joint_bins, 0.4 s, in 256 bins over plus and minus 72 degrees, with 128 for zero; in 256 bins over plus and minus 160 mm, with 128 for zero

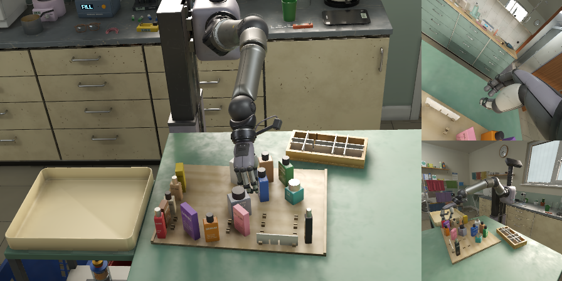R joints 136 48 -79 64 62 -24 -12, 199 -794 202, 19 -18 -97, -17 -98 14, 12, tips 13 27 105, 20 52 105, 5 51 105, -8 34 55. Torso joints 816. Base. Camera 268 -1876 1102, -13 81 -57, 99 10 -8

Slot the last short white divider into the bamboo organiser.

125 133 126 120 144 116 120 38 128 128 128 128 128 128 128 128 128 128 128 128 128 128 128 128
